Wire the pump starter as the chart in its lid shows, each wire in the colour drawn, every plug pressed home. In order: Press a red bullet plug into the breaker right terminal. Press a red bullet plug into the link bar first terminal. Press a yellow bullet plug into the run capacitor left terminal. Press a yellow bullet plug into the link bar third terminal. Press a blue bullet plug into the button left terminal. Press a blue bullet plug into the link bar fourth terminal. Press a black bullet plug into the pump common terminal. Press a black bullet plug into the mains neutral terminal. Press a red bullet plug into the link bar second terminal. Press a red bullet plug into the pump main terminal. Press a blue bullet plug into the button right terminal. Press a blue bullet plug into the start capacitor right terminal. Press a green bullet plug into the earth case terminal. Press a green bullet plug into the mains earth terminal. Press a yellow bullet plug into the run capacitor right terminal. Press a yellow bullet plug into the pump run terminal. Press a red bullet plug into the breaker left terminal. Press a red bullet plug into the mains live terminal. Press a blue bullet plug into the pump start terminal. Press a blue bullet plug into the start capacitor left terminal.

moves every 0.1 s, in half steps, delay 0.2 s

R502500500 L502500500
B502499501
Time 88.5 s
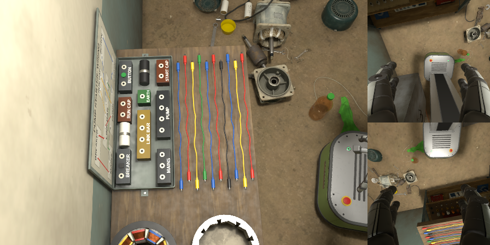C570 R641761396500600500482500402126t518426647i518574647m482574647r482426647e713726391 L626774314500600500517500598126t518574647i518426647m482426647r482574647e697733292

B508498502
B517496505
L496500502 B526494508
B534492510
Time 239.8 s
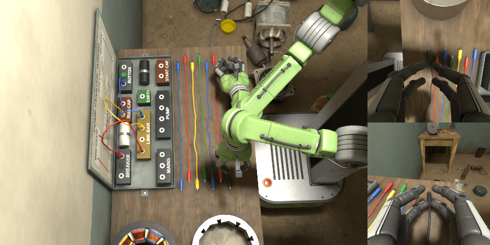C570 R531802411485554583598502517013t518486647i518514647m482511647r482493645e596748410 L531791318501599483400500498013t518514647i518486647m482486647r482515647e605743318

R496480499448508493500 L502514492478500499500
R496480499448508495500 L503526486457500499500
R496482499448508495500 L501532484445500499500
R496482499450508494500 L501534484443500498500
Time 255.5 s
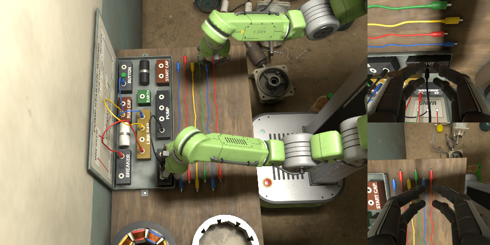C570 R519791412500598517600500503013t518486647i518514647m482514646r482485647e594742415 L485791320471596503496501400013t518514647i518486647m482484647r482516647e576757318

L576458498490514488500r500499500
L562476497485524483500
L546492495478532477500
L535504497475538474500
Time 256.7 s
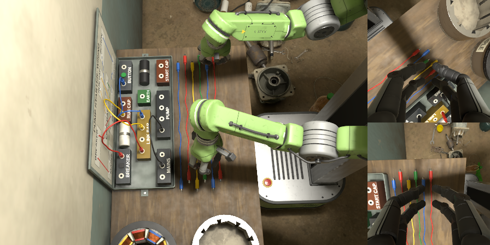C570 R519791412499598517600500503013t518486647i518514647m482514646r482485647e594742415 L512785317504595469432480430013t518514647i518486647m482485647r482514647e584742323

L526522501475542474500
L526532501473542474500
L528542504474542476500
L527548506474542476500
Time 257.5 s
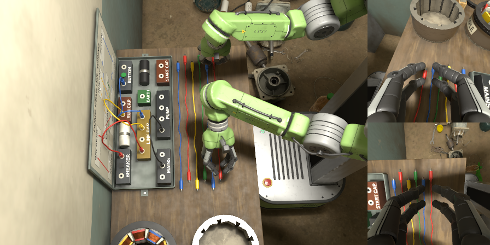C570 R519791412499598517600500503013t518486647i518514647m482514646r482485647e594742415 L522799318504574433401496490013t518514647i518486647m482485647r482514647e589745327

L502500500500500500500
hold
hold
L500516500
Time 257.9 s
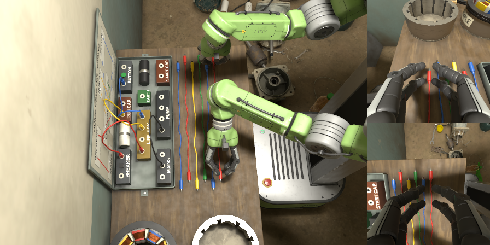C570 R519791412499598517600500503013t518486647i518514647m482514646r482485647e594742415 L524801318502571429400501497013t518514647i518486647m482485647r482514647e590745327

L500532500500498502500
L502534500498500502500
L504528501496502501500
L514516503489510502500
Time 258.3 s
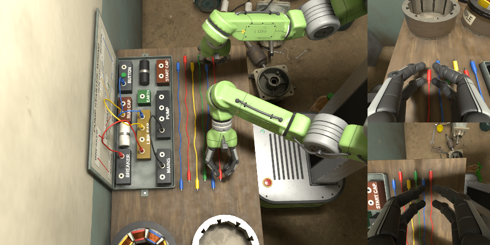C570 R519791412499598517600500503013t518486647i518514647m482514646r482485647e594742415 L524806318503570429400500496013t518514647i518486647m482485647r482514647e589748327

L526506503481516502500
Re500502500 L529502506473520502500e520498502
L527502508469518502500
L519502508465512503500
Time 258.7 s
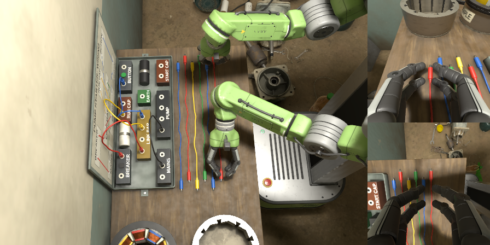C570 R519791412500598517600500503013t518486647i518514647m482514646r482485647e594743415 L527809318494560420400499507013t518514647i518486647m482485647r482514647e592749327

L511504506463508502500
L503508507463504502500
L501510506465502503500
L501506504477500501500
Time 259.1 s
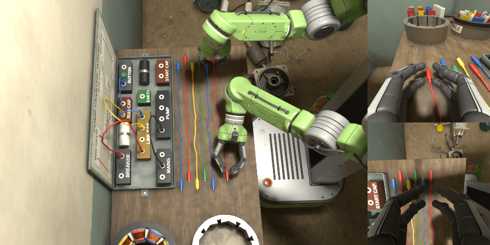C570 R519791412500598517600500503013t518486647i518514647m482514646r482485647e593743415 L529809320487537408401500514013t518514647i518486647m482485647r482514647e589750333

L502504500492500500500
Lm500502499
Lr500502500
Lm500509498r500488496
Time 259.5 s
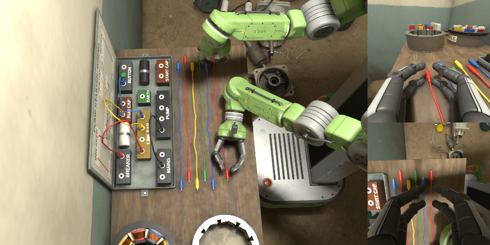C570 R519791412499599517600500503013t518486647i518514647m482514646r482485647e593743415 L529809320487527405401501514013t518514647i518486647m482485647r482513646e585750337

Lm500520493r500483494
Lm500521492
Lm500522489r500488495
Lm500523488
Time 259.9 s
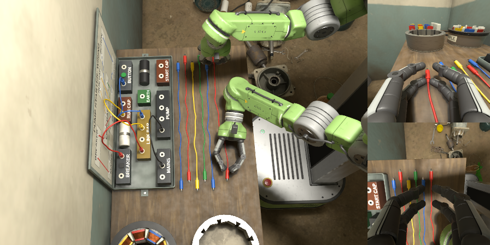C570 R519791412499598517600500503013t518486647i518514647m482514646r482485647e593743415 L529809320487527405401501514013t518514647i518486647m482490646r482508645e585750337

hold
hold
Lm500523487
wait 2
L500486498
L500472498504500499500
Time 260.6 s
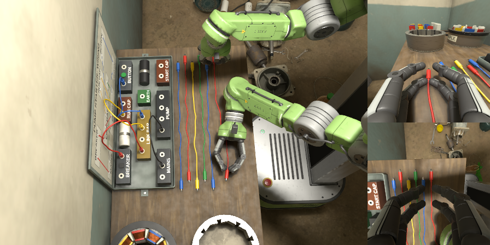C570 R519791412499598517600500503013t518486647i518514647m482514646r482485647e593743415 L529809320487527405401501514013t518514647i518486647m482491646r482508645e585750337

L498468498523496499500
L498472498541494498500
L496474499551492499500
L496476499551492499500
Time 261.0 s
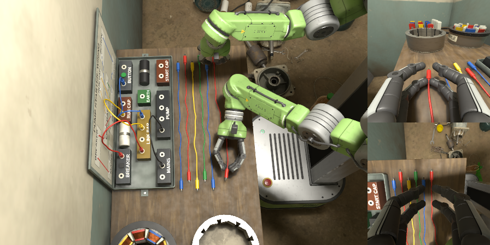C570 R519791412500599517600500503013t518486647i518514647m482514646r482485647e594743415 L529804320489542410401500512013t518514647i518486647m482492646r482509645e590747332

L496476501551492499500
R502502500504500501500 L496478501551492499500
R502514509524500501500 L496480501552494497500
R503526517545500501500 L496480501552494497500
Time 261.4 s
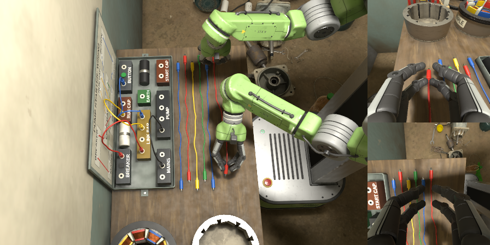C570 R519791412499598518600500503013t518486647i518514647m482514646r482485647e594743415 L528800321494572431400498506013t518514647i518486647m482492646r482509645e596745324

R502532519555500501500 L496482499551492499500
R502534519557500502500 L498484500551492499500
R504536521557500502500 L498484502552494497500
R502532519553500503500 L497484504549494498500
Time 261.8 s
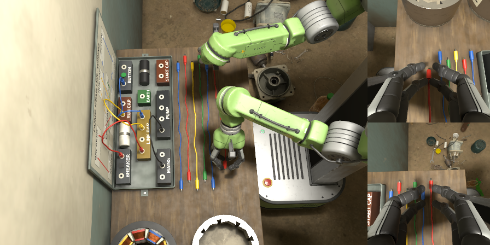C570 R519798417499583556600499502013t518486647i518514647m482514646r482485647e591744412 L527797322499595467400499500013t518514647i518486647m482492646r482509645e600744320

R501520513532498503500 L498490502533496499500
hold
R504500501502500500500
hold
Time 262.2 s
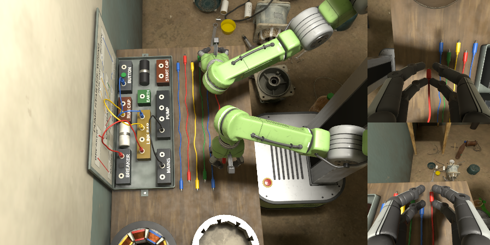C570 R519802420498570571600500503013t518486647i518514647m482514646r482485647e588747410 L526796323500599486400500497013t518514647i518486647m482492646r482509645e601744319

hold
R507516504498500502500 L502498500
R515532507
R513534507
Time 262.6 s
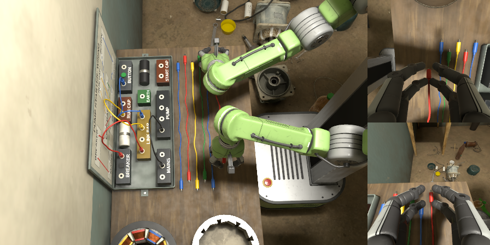C570 R520804420498570571600500503013t518486647i518514647m482514646r482485647e589747410 L526795323500599486400500497013t518514647i518486647m482492646r482509645e601744319

R508528502504498501500
R513516499512490501500
R523506497520484500500
R528502494528482504500
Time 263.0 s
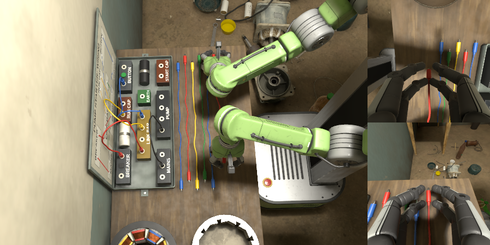C570 R522809421494566575600500507013t518486647i518514647m482514646r482486647e591750410 L526795323500599486400500497013t518514647i518486647m482492646r482509645e601744319

R524502493532484505500
R516504493534488505500
R509504494536494505500
R503506495538498504500
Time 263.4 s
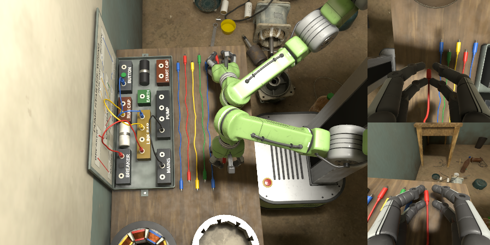C570 R526809419484547587598501518013t518486647i518514647m482514646r482485647e593751409 L526795323500599486400500497013t518514647i518486647m482492646r482509645e601744319

R499508494536500503500
R499506496522500503500
Rr500499500
R502502500
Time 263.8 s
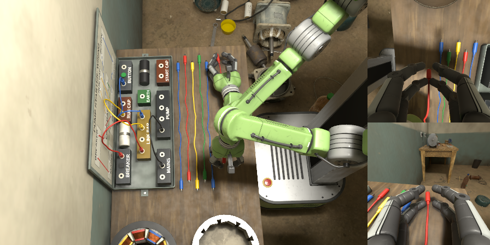C570 R526809419483527595598499518013t518486647i518514647m482515647r482487646e586752402 L526796323500599486400500497013t518514647i518486647m482492646r482509645e601744319

Rr500498500
hold
Rr500497501
Rm500483495r500516495
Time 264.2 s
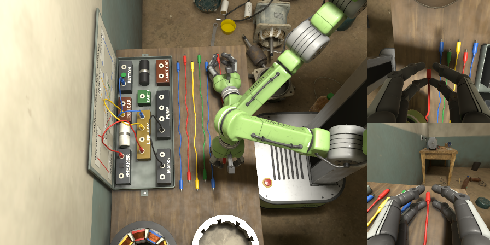C570 R526809419483527595598499518013t518486647i518514647m482515646r482487646e586752402 L526795323500599486400500497013t518514647i518486647m482492646r482509645e601744319

Rm500482494r500517495
Rm500487496r500514496
Rm499490496r498510496
Rm499489496r498510496
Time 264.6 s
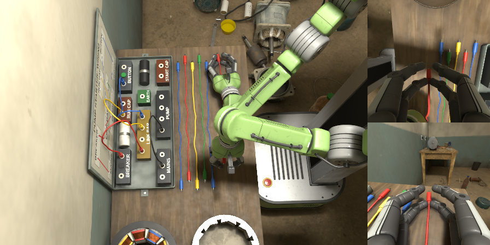C570 R525809418483527595598499518013t518486647i518514647m482509646r482491646e586752402 L526796323500599486400500497013t518514647i518486647m482492646r482509645e601744319

Rm499489496r497509496
Rm499490496r497509497
Rm499490496r497509497
Rm499490496r496509497
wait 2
R504486503
R502470502496502501500 L500498502502496502500
R495458495483512511500 L491486506505478505500
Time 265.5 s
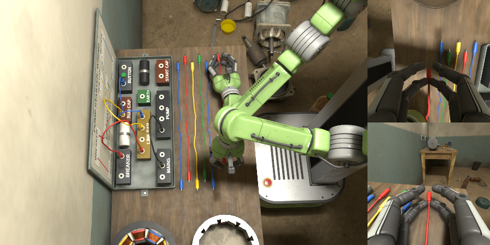C570 R526809418483528595598499518013t518486647i518514647m482509646r482491646e587752403 L526796323500599486400500497013t518514647i518486647m482492646r482509645e601744319

R488456487470524518500 L480474510511458508500
R485456483463530523500 L471468510512446511500
R485456483462532525500 L471470512514446511500
R485458483462532525500 L470470514514446511500
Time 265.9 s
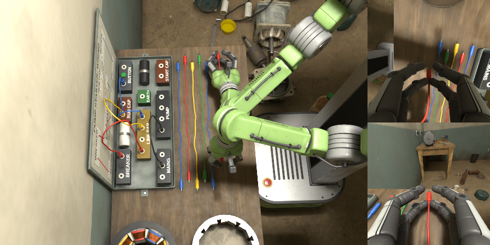C570 R524801417490541591599510506013t518486647i518514647m482509646r482491647e587748404 L523792325498600491403496477013t518514647i518486647m482492646r482509645e598744320

R485458483460532524500 L470470516514446513500
R486460481460532524500 L468476518512446513500
R484462478463532523500 L467480520514446511500
R478470471463532523500 L463484521514446511500
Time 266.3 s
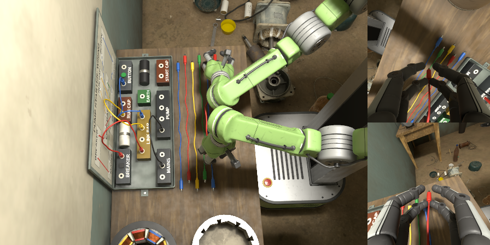C570 R521793412500564577594525479013t518486647i518514647m482509646r482491647e585744406 L516786328492600499420493441013t518514647i518486647m482492646r482509645e594746320

R473476464462532525500 L461486518514446511500
R470482457460532524500 L459486520514446511500
R471484455461530522500 L457486522512446513500
R469484455460530524500 L450488524512452511500
